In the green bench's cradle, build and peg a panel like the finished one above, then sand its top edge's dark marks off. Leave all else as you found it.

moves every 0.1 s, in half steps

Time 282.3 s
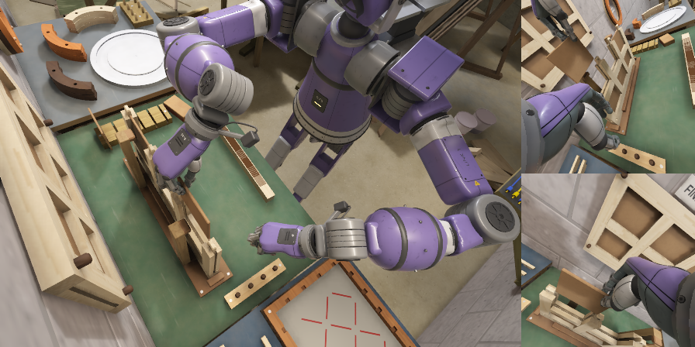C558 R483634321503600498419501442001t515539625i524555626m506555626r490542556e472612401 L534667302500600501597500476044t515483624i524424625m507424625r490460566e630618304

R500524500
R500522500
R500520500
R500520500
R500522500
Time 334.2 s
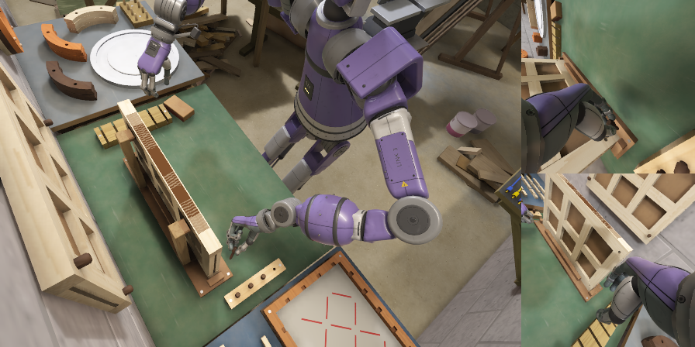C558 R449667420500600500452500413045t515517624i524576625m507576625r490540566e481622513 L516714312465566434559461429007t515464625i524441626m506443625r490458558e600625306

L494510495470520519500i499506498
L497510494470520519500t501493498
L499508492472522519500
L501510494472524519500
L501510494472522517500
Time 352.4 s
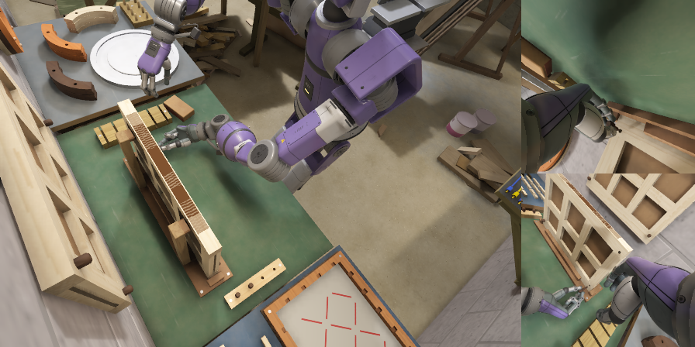C558 R449667420500600500452500413045t515517624i524576625m507576625r490540566e481622513 L448717398419501441546438436007t514466624i524444626m506444625r489457556e532662358

L486500495502494498500
L487502493
L487500491
L489500491
L493500493t502494498i499506498m499502499r500500501
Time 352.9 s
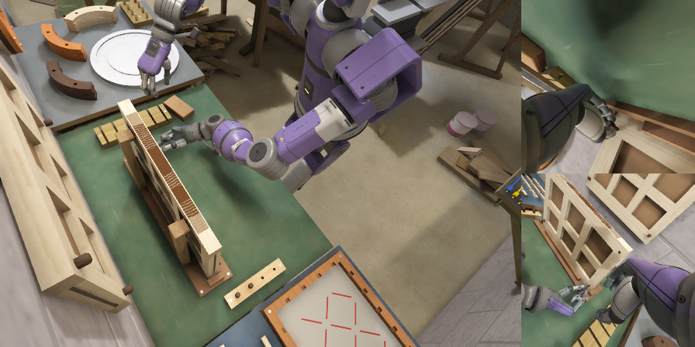C558 R449667420500600500451500413045t515517624i524576625m507576625r490540566e481622513 L445717396421502439547439437007t514466624i524444626m507444626r489457556e531662359

hold
L500500500r500501502
hold
L500500500t502491498r500501502
L494500495t502487496i498509497m500504498r500500501
L487500491t502484495i498510496m500505498r500499499
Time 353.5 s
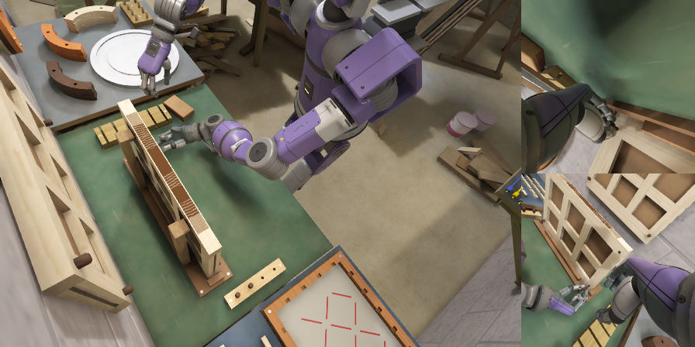C558 R449667420500600500451500413045t515517624i524576625m507576625r490540566e481622513 L444717395420502439547439437007t514466624i524445626m506444625r490458558e531662359

L483500488i497511496m500506498
L483500486t503484495r500499498
L487500491t504482494i497511496m500507497
Lt504480493i497513495m500508497
hold
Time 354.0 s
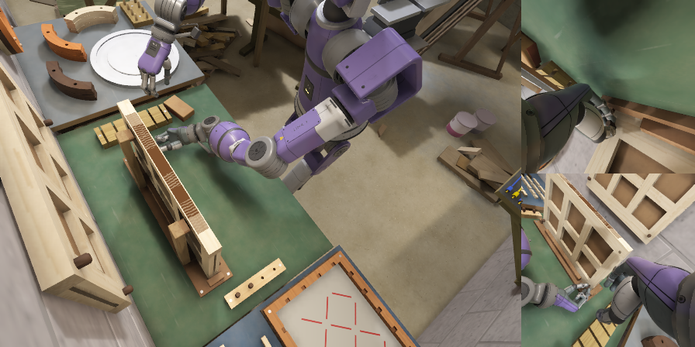C558 R449667420500600500451500413045t515517624i524576625m507576625r490540566e481622513 L441717394420502440547439436005t514465624i524445626m507444625r489457556e530661360

hold
L498498498
L502498498t503485495i498509496m499506497
Lt501495499i499503499m500502499
L502500500t500501500i500499500m500500499
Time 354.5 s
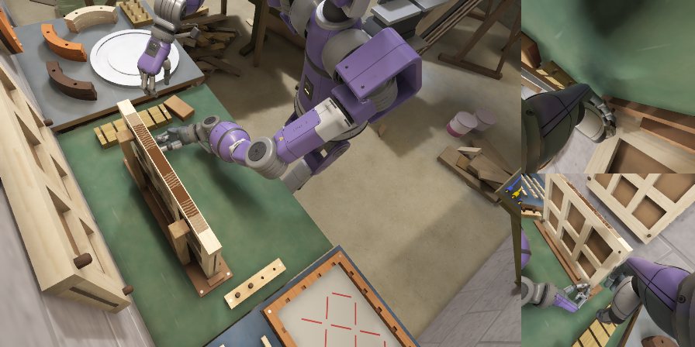C558 R449667420500600500452500413045t515517624i524576625m507576625r490540566e481622513 L442717394420502439547439437007t514466624i525444626m507444626r489457556e530661359

Lt500502500m500499500
L500500500t500502500i500499500m500498500
Lt500502500i499498500m500498500
Lt500505500i500493500m500493500r500501501
Lt501507500i500488499m500489499r500501505
Lt501504500i500491499m500492500r501503507
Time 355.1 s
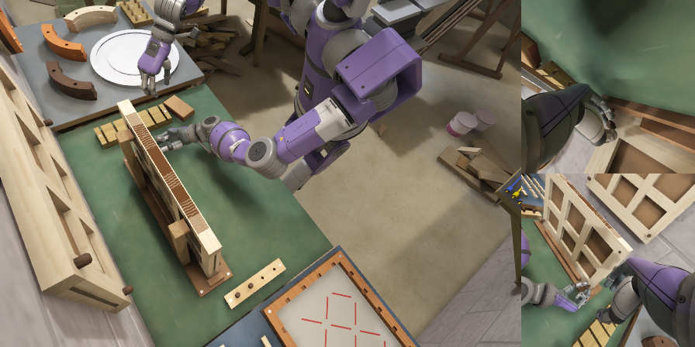C558 R449667420500600500452500413045t515517624i524576625m507576625r490540566e481622513 L442717394420502439547439437023t514473624i524435626m507434625r490458559e531661359

Lt501501500i499496499m500497500r501502507
L502500502r500501505
L509500507i500501500
L521500514r500500502
L525502514500504500500
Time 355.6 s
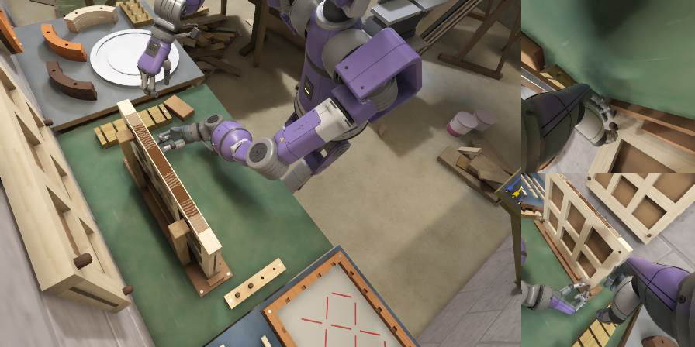C558 R449667420500600500452500413045t515517624i524576625m507576625r490540566e481622513 L445717396420502440547439436024t515473624i524433625m507434625r490460566e531662359

L523502512498506502500e503500490
L514502505
hold
hold
Lt500498500i500502500m500503500
Lt500496500i500504500m500505500
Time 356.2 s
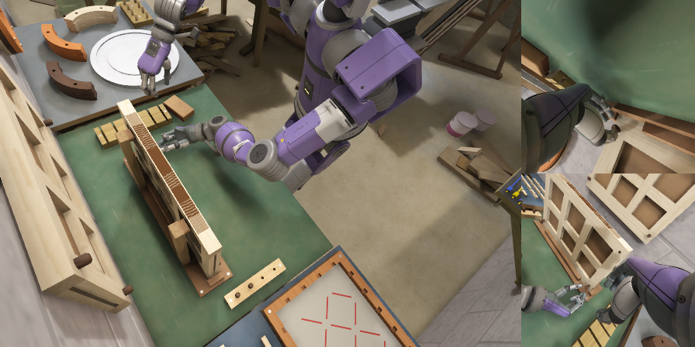C558 R449667420500600500452500413045t515517624i524576625m507576625r490540566e481623513 L447717397419500442546438436022t515472624i524434625m507435625r490460566e532662358

Lt500496500i500505500m500505500
Lt500496500i500505500m500505500
Lt500496500i500505500m500505500
Lt500496500i500505500m500505500
Lt500496500i500505500m500506500
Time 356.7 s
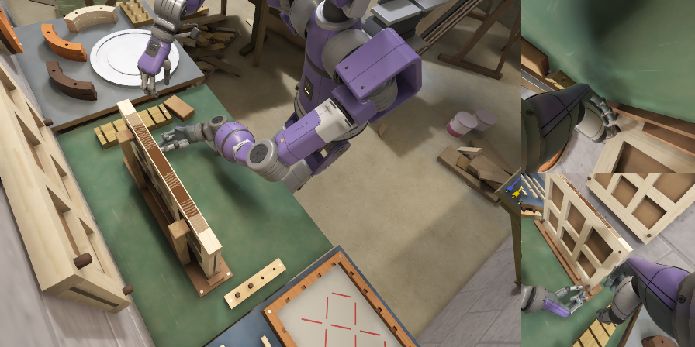C558 R449667420500600500451500413045t515517624i524576625m507576625r490540566e481623513 L447717397419500442546438436008t515466624i524442625m507443626r490460566e532662358

Lt500496500i500505500m500506500
Lt500496500i500505500m500506500
Lt500496500i500505500
Lt500496500
Lt500496500
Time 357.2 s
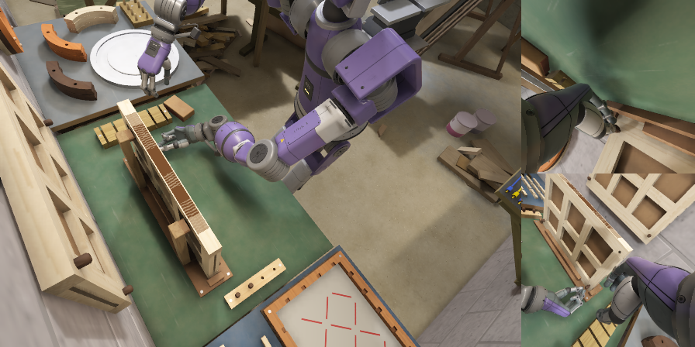C558 R449667420500600500451500413045t515517624i524576625m507576625r490540566e481623513 L447717397419501442546438436000t515460624i524449626m507449626r490460566e532662358

Lt500499499i499502499m500501499
Lt500492497i498505498m499504497r500500499
Lt501486494i498508497m499507496r500500497
L498500500t501487496i498507498
L491500493t501497499i500502499m500502499r500500497
L483498486t500498500i499501500m500501500r500500497
L481498484r500500497
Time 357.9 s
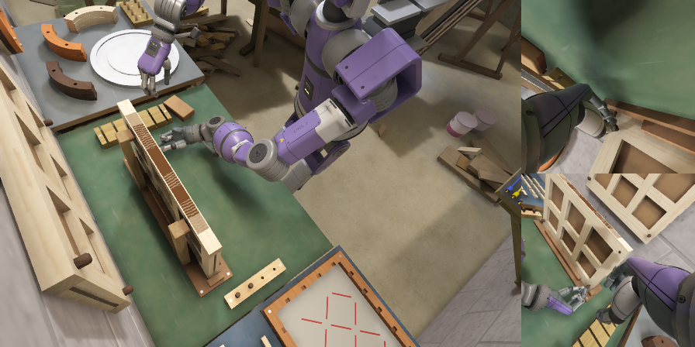C558 R449667420500600500451500413045t515517624i524576625m507576625r490540566e481623513 L445717395419501442546438436000t515459624i524450626m506452624r490460561e531661358

L483498484r500499498
L480496478t502480492i497510496m499507497
L478496478t505465481i495517491m498514492
L482496482t507458472i494522487m498518487r500499498
Lm498519488
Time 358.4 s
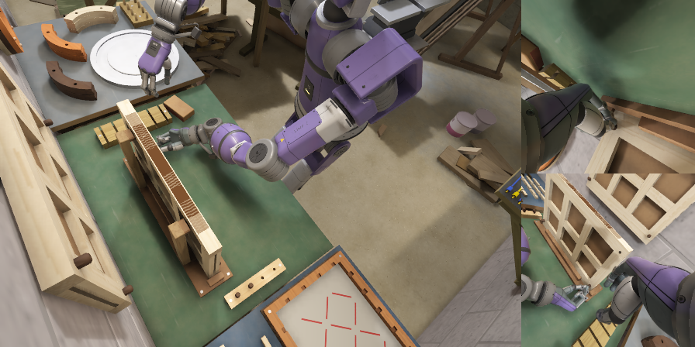C558 R449667420500600500452500413045t515517624i524576625m507576625r490540566e481623513 L443717393419501442545438436000t516455623i524451625m506454623r490458559e531661357

Lt506462475i493520489m498516489r500499497
L487498489t506462474i493521488
L491498491t504471484i495515492m499510493
L504500504t504472485i495514493m499510494
L520500518500498500500
L549496533504494496500t502482491i497507496m500503497r500501502
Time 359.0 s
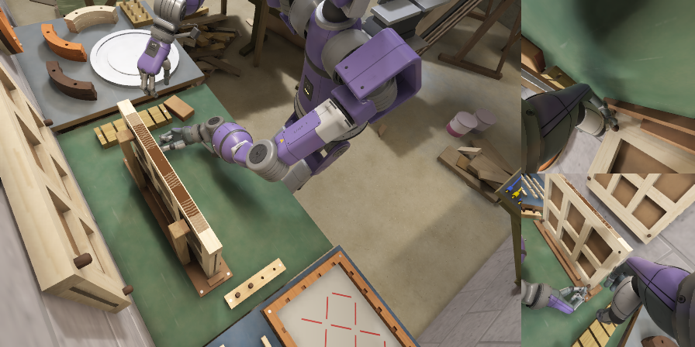C558 R449667419500600500451500413045t515517624i524576625m507576625r490540566e480623513 L446717396419501441546438436000t516453622i525451625m505455622r490457557e531661358

L573488533509488495500t500504499i499494499m501489501r500501505e517512494
L579474509511480491500t499518502i499485501m501480503r500501505
L568464478513472487500t499520503i500486501m501482503r500501506
L560460459513468485500i499489501r500501505
L557458449513466485500
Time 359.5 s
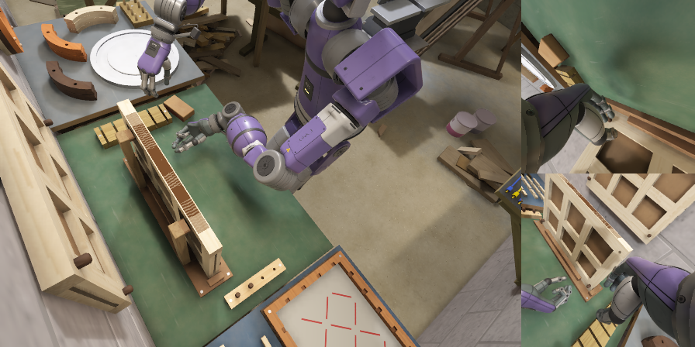C558 R449667420500600500452500413045t515517624i524576625m507576625r490540566e481622513 L465709393435517426553440440022t515471624i524434626m507435625r490460565e537663351

L554460441514466483500
L548464436514468483500e520490458
L547466432514470483500e520486454
L545466428516470483500e527486450
L545474426520472484500e535486449
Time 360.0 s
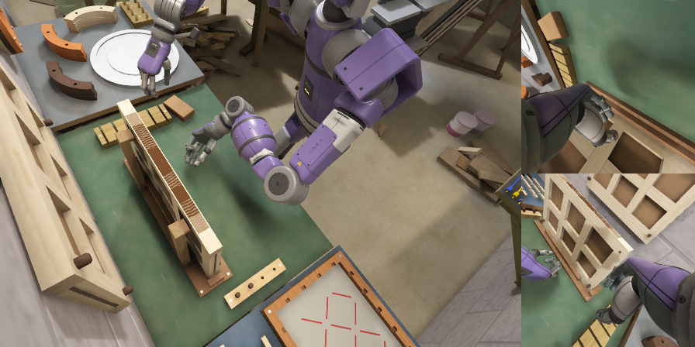C558 R449667420500600500452500413045t515517624i524576625m507576625r490540566e481623513 L479701375461537416559440446024t515473625i524434626m507434625r490460566e543661339

L545478424522472484500e541482446
L543484424522474484500
L544488420524476484500
L546494416528480485500
L544498416529482487500
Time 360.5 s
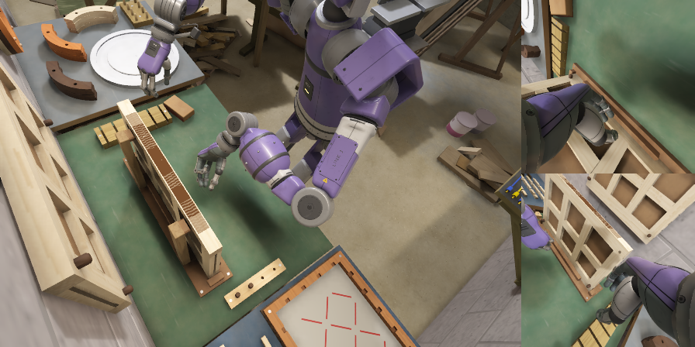C558 R449667420500600500452500413045t515517624i524576625m507576625r490540566e481622513 L492698353486560422562443445024t515473625i524434626m507434625r490460566e558655323

L544502414531482489500
L547506410533482491500
L547508408533484493500
L547510408535486495500
L549512406534488499500
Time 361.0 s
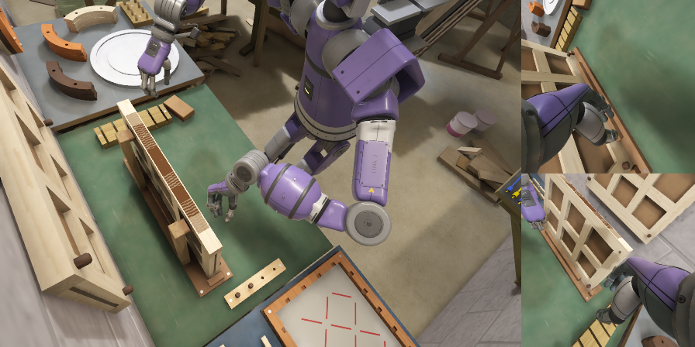C558 R449667420500600500452500413045t515517624i524576625m507576625r490540566e481622513 L506701330501582443567457439024t515473625i524433626m507434625r490460566e582641310

L549512406534488501500
L549514406536488503500
L549514404536486503500
L549514406536486505500
L551516404535486507500
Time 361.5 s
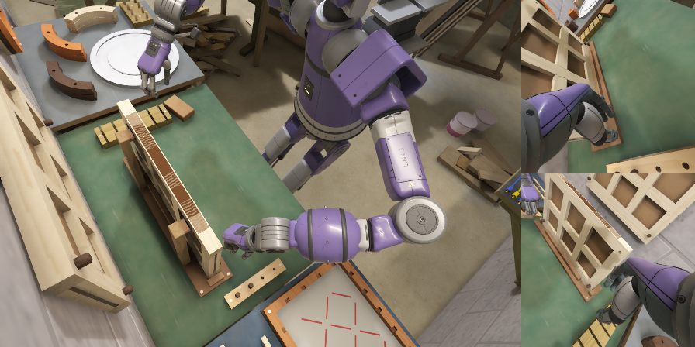C558 R449667420500600500452500413045t515517624i524576625m507576625r490540566e481622513 L519705305502596473575481437024t515473625i524433626m507434625r490460566e601626306

L547516408533486507500
L542518414531488507500
L535518431530490505500
L525518450524490502500e484520500
L512512475514494501500
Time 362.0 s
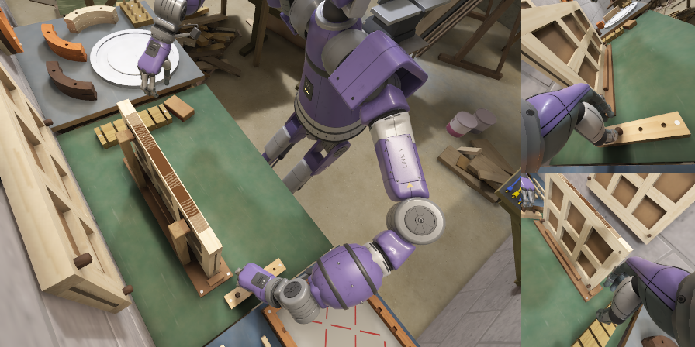C558 R449667419500600500452500413045t515517624i524576625m507576625r490540566e481623513 L529710287499600499582500443024t515473625i524433626m507434625r490460566e602628307

hold
hold
hold
L500518500
L500536500502500498500
